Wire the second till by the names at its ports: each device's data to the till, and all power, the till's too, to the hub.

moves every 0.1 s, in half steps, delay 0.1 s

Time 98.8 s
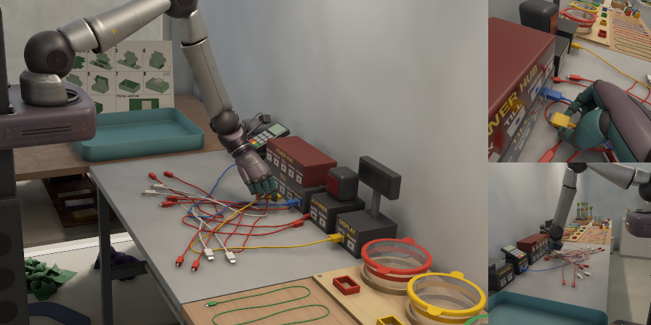C521 R524690689539591515537500407009t515529625i516561626m507545564r490543556l478542551e459563700

R514502503505500493500
R521502506505500491500
R523502507503500493500t502509498i501492498r500500501
R521500506
R517500506
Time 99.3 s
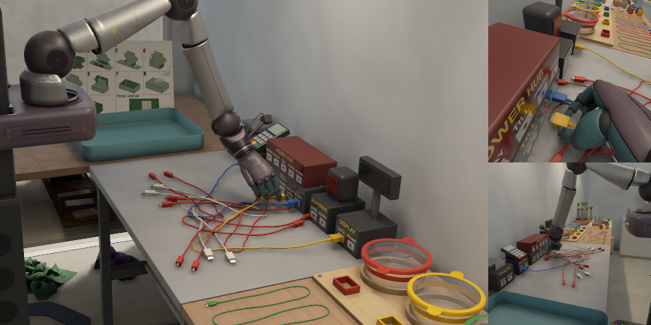C521 R527690691543589517537500407009t516529625i516561626m507545564r490543556l478542551e459565701

R511498504
Rt502510498i501490497
Rt503511497i502488496m500500499r499501499
Rt504513496i502486495
Rt504515496i502485495
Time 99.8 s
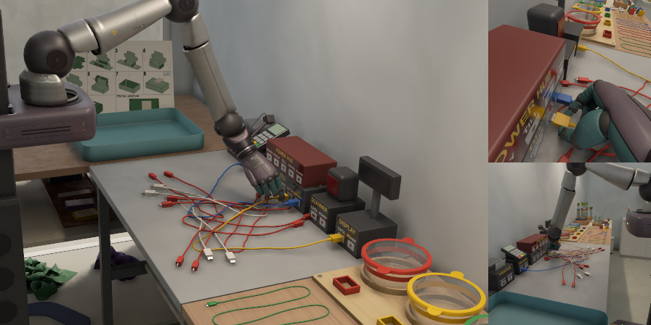C521 R529690691544588517537500407008t515530625i515561626m507545564r490543557l478542551e459566700

Rt504517495i503484494
R506496502503504503500t505526490i505475489m499500501
R510494506506512513500t506535484i507466483
R513494509508518514500t506536483i507466482
R513496509508518507500m500500499
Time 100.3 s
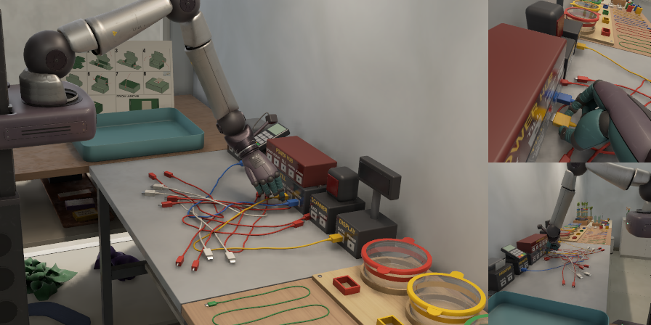C521 R529690692541590517533502406007t514531624i515560626m506545564r490543556l478542551e460565698

R510500508506512496500t508535484i507465482
R510504506506500485500e486510531
R511502504505490487500e485508533
R514498503501484498500
R516492504498488510500t511534484
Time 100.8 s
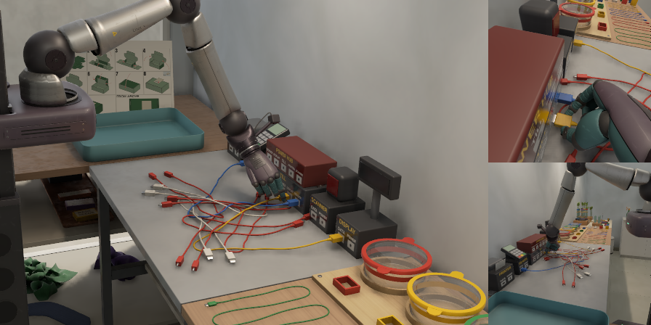C521 R530690692544588518530505405006t512532624i515561626m506545563r490543556l478542551e461566698

R516490508495498518500
R515492512497508514500
R512496513502512501500
R510502512504508489500t508533485i508464481
R509502510506500485500
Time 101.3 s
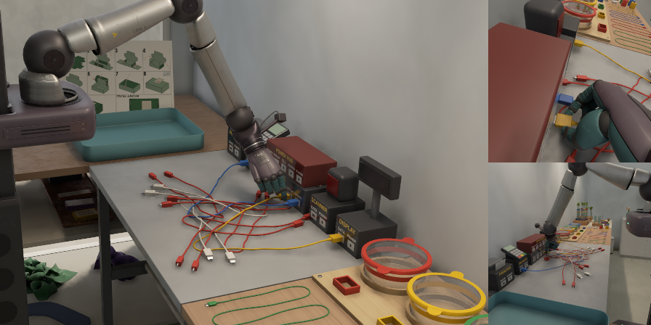C521 R531689692538591515528505404005t510533623i515562626m506545563r490543556l478542551e463565694

R512502509504494491500
R512500509503494499500
R513498511
R511498511
hold
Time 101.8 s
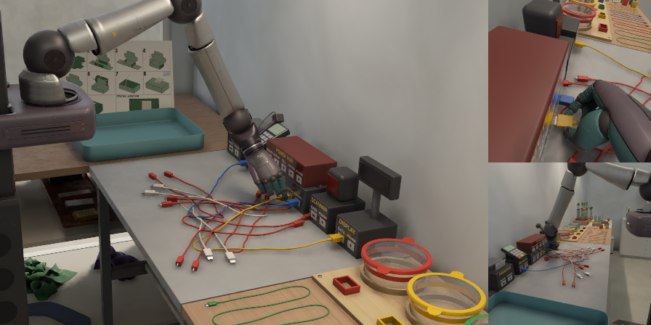C521 R531690692541590517529505404005t507534623i515562626m506545563r490543556l478542551e462566696

Rt513532486
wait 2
R505498504t513528489i506468485
R503498499t510520494i504477491
R501498498t503507499i501492498
Rt499500500i500501500
Rt499498499i499503500
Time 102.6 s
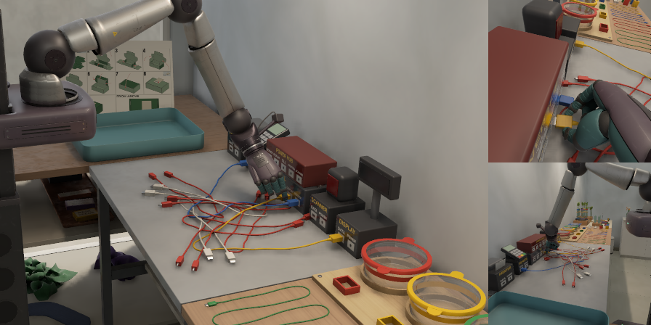C521 R531690692541590517529505405007t508532624i515562626m506545563r490543556l478542551e462565696

Rt500496499i500505499
Rt505493500i500506499m500499505r500498503l501498503
Rt507494501m500499504r500499503l500499503
Rt506497501i500502500m500499508r500498506l500499504
Rt504499501m500500504r500499503l500499502
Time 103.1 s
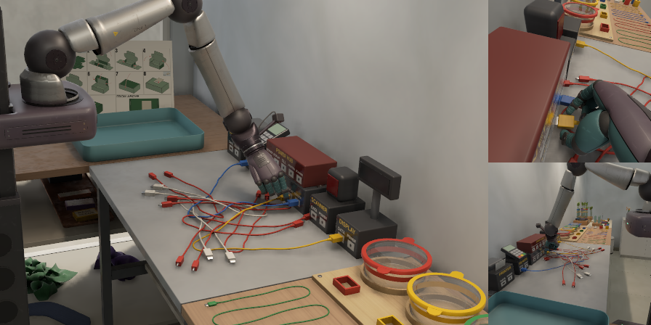C521 R532690692541589518530505405016t512525623i515569625m506544566r490542559l478541554e462565696

R497500497499498502500m500501504r500500502l501498504
R491502495497496501500m500500502r500500502
R482504491496494500500m500500502l501499504
R475504488494490500500t501504500i500497500m500499504r500499504
R473504486492490499500i500496499m500500502
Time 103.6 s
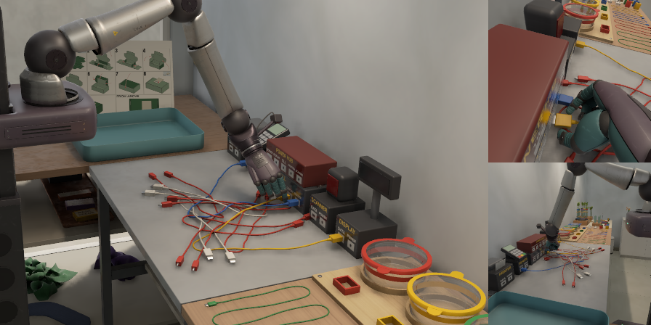C521 R530690691540590517532504405016t514525624i515568625m506544572r490541563l479539559e461565697

R479502488494490500500t501510498i501490498m500500499r500500499l500501498
R486502492496494500500t500499500i500501500m500500501r500500501l500501500
Rt500504499i500496499m499500500r501500500l500500499
Rt499497501i499503501m500500502r500500502l501500501
Rt500504499i500496499m500500499r500500499l501500500
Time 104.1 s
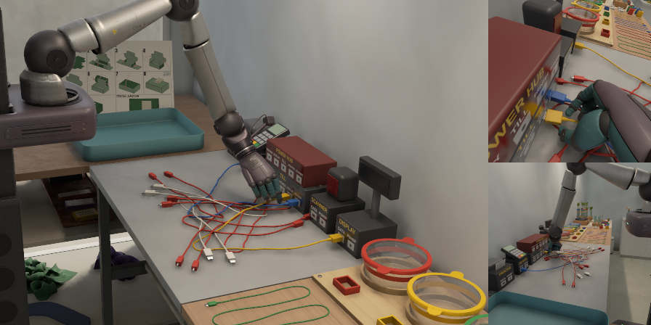C521 R527691689539591516537500407008t515531623i516563624m506543573r490540565l478539559e459565700

Rt500501501i500500501m500500501r500500501l500500501
Rt500503501i500498501
Ri500499501r500500501
Rt500504500i500496500
Rt500505500i500495500
Rt500505500i500495500
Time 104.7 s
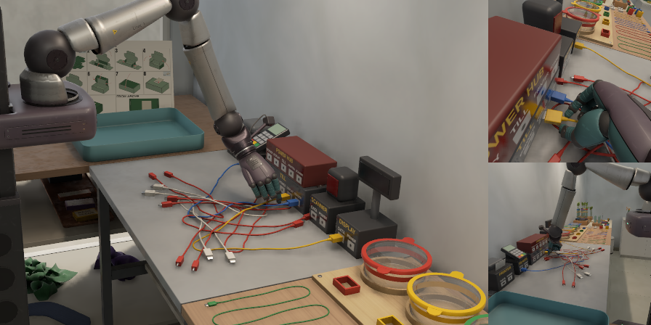C521 R527691689539591516537500407003t515534624i516560625m506543574r490540566l478539560e459565700

Rt500505500i501495500
Rt500505500i500500499
Rt500506500i500501500
Rt501506498i501493498m500500499r500500499
Rt502510496i502487497m500500497r500500497l501500497
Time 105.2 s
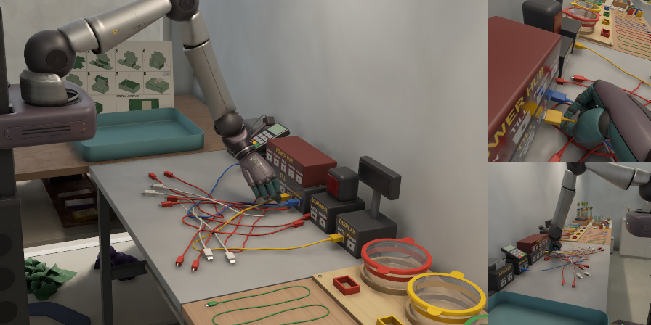C521 R526691690539591516537500407000t514540625i516559626m506544574r490540566l478539560e459565700

Rt502515493i503481493
Rm500500497r500500497
Rt502516494i503483493m500500497r500500497l501501497
Rm500500497r500500497
Rt502517494m500500497r500500497
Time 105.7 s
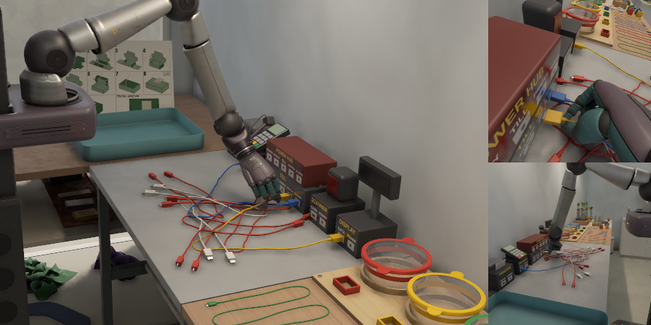C521 R526691689539591516537500407000t515540624i516555625m506544570r490540562l479540556e459565700

Ri503483493m500500497r500500497l500500498
Rm500500497l500500498
Rt502517493m500500497r500501497l500500498
Rm500500497l500501498
R500496504499506502500t504524489i505475488
R504492517497518507500t504527487i506473486m500501498r499501499
R506490524496524509500l500501499
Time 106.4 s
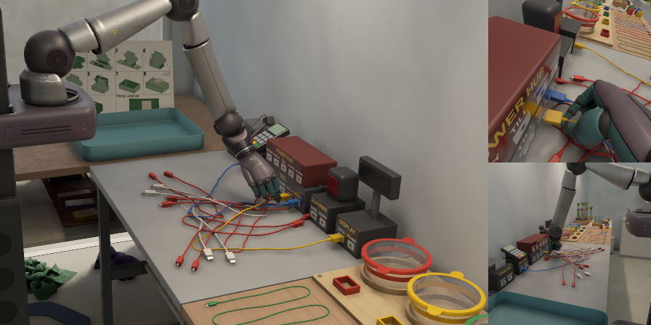C521 R526691690539591515536500407000t514541624i516555625m506544564r490541557l479541552e459565700

R510494525499524504500i505472486r499501499e508516495
R508500518502514494500i504478488m500500499r500501499
R507506509505502487500t508518491r500502499
R509504505504490489500t509516492i503482490
R512502502502486501500r500501500
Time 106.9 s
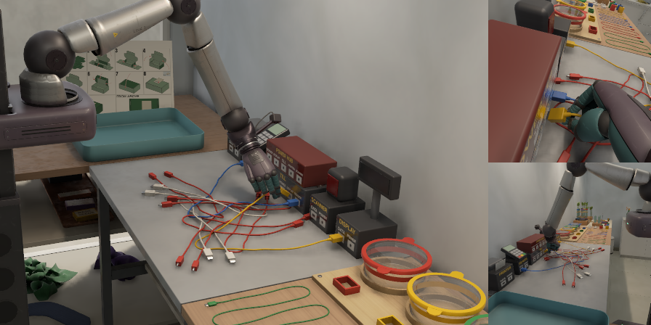C521 R527690692541591509523500403000t509551620i518546622m506545563r490542556l478542551e460566699

R513498505498488512500
R514494508495498518500
R512496513498506512500
R508502514502510501500
R506508513504506491500t509515493
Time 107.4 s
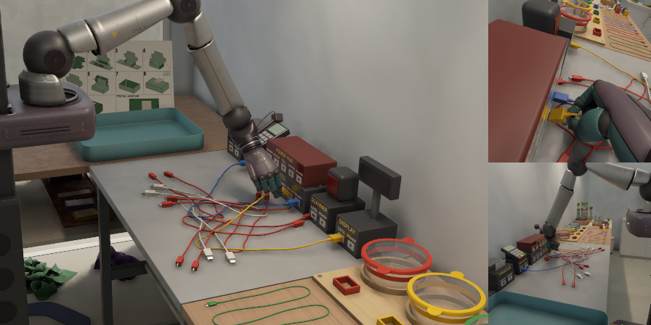C521 R528689692536593509527499404000t508551619i518545622m506545562r490543556l478542551e461565697

R505512508504498484500
R504510506504492491500
R506506507502490501500
R505500498500494506500
R503496499500498506500
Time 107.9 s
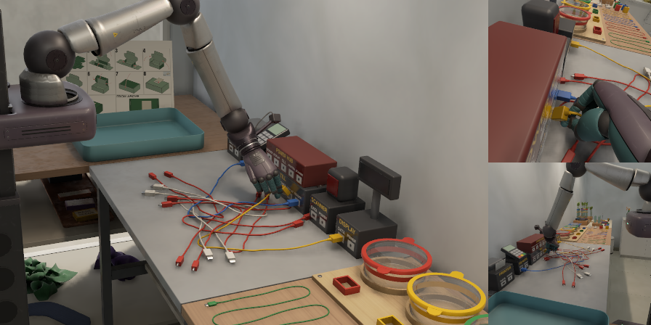C521 R529690693541591511527500404000t509552619i519542620m506545562r490543556l478542551e460567700

R500498500
hold
hold
R500500500500500500500
R501500498t508510496i501492495
R498502495498498499500t508506498i501495497
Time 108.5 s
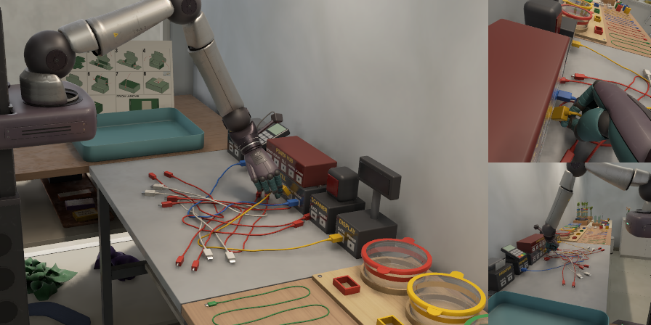C521 R529690693538592511527500404000t509552619i519541620m506545562r490543556l478542551e461566698

R496502494499496497500t507504499i500497499
R492504493501494498500t507503500i500498500
R493504491501492498500t508502500i500499500
R491504490500492500500t508501501i500499500
R493504491500492500500i500499499
